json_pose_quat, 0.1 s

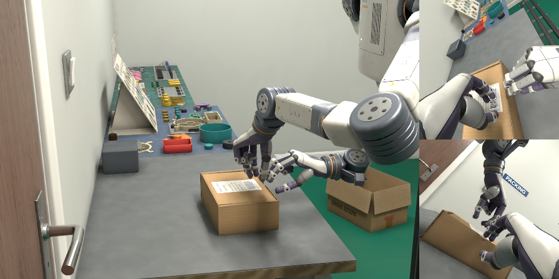R 364 9 70, 83 10 -56, 55 6 83, 26, tips 15 28 125, 24 69 126, 6 68 126, -10 40 66, -21 39 60. L 419 48 113, -2 5 -100, -42 91 5, 23, tips 15 -28 125, 24 -66 126, 7 -66 126, -10 -40 66, -22 -39 60. Base. Camera 644 1303 582, -8 -95 -28, -100 9 -2
{"right": {"position": [0.364, 0.009, 0.070], "rotation": [0.313, 0.587, 0.659, 0.352], "gripper": 0.026, "thumb": [0.015, 0.028, 0.125], "index": [0.024, 0.069, 0.126], "middle": [0.006, 0.068, 0.126], "ring": [-0.010, 0.040, 0.066], "little": [-0.021, 0.039, 0.060]}, "left": {"position": [0.419, 0.048, 0.113], "rotation": [0.005, 0.216, -0.976, -0.025], "gripper": 0.023, "thumb": [0.015, -0.028, 0.125], "index": [0.024, -0.066, 0.126], "middle": [0.007, -0.066, 0.126], "ring": [-0.010, -0.040, 0.066], "little": [-0.022, -0.039, 0.060]}, "base": [0.000, 0.000, 0.000]}

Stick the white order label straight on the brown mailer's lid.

{"right": {"position": [0.361, -0.029, 0.097], "rotation": [0.284, 0.552, 0.701, 0.352], "gripper": 0.030, "thumb": [0.015, 0.023, 0.125], "index": [0.024, 0.070, 0.126], "middle": [0.006, 0.070, 0.126], "little": [-0.021, 0.039, 0.059]}, "left": {"position": [0.422, 0.085, 0.140], "rotation": [0.006, 0.215, -0.976, -0.026], "gripper": 0.030, "thumb": [0.015, -0.023, 0.125], "index": [0.023, -0.069, 0.125], "middle": [0.007, -0.069, 0.125], "ring": [-0.010, -0.040, 0.067], "little": [-0.021, -0.039, 0.060]}}
